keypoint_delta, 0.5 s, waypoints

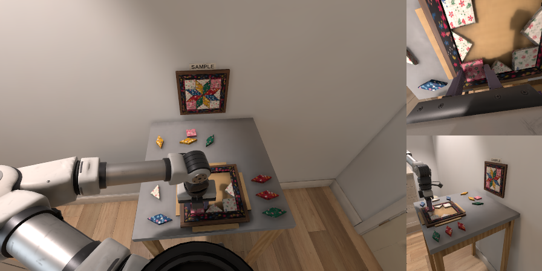R -20 610 269, -1 100 0, 100 0 8, 44. Base. Head -4 46. Camera 643, 0 72 70, 100 0 0

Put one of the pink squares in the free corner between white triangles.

R500500500485500498515500501 B500500500
